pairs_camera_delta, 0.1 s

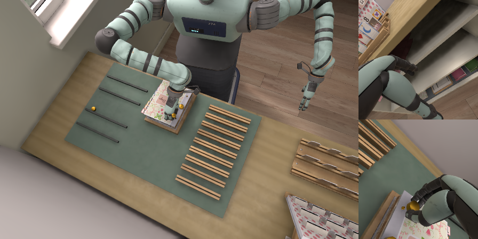R -24 -19 1054, 11 37 92, -57 78 -25, 14, tips 13 26 104, 18 54 106, 4 52 105. L 592 -97 1178, 10 37 92, 26 -91 33, 81, tips 13 10 103, 18 -89 104, 3 -90 105. Base. Camera 1832, -10 -37 -92

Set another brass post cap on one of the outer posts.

R: position x=+5 y=+5 z=+4 rotation rx=-0.2 ry=-0.3 rz=+0.1 grip=-14 thumb thumb_x=+1 thumb_y=+11 thumb_z=-4 index index_x=-1 index_y=-9 index_z=-3 middle middle_x=+0 middle_y=-3 middle_z=-1 | L: position x=+0 y=+0 z=+0 rotation rx=+0.1 ry=+0.0 rz=+0.0 | base forward=+0 left=+0 turn_left=+0.0
